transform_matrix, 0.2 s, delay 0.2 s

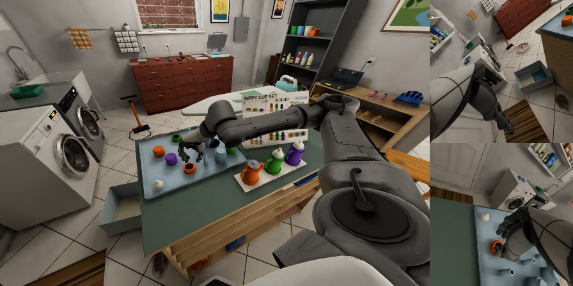R 528 -140 152, 2 1 -100, 62 78 2, 27, tips 15 29 134, 26 72 135, 7 73 135, -11 43 71. L 425 524 250, 0 0 -100, -100 0 0, 104, tips 9 10 133, 25 -112 135, 6 -113 135, -11 -113 131. Base. Head -27 40. Camera 129 -38 576, 68 -35 -65, -45 -89 0
right matrix: -0.783 0.622 0.020 0.528 0.622 0.783 0.009 -0.140 -0.010 0.019 -1.000 0.152; gripper: 0.027; thumb: 0.015 0.029 0.134; index: 0.026 0.072 0.135; middle: 0.007 0.073 0.135; ring: -0.011 0.043 0.071
left matrix: 0.001 -1.000 -0.003 0.425 -1.000 -0.001 0.003 0.524 -0.003 0.003 -1.000 0.250; gripper: 0.104; thumb: 0.009 0.010 0.133; index: 0.025 -0.112 0.135; middle: 0.006 -0.113 0.135; ring: -0.011 -0.113 0.131
base: 0.000 0.000 0.000
head: -0.472 0.699

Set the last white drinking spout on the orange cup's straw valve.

right matrix: -0.825 0.566 0.009 0.563 0.566 0.825 -0.002 -0.027 -0.008 0.004 -1.000 0.132; gripper: 0.028
left matrix: 0.001 -1.000 -0.003 0.425 -1.000 -0.001 0.000 0.525 0.000 0.003 -1.000 0.250
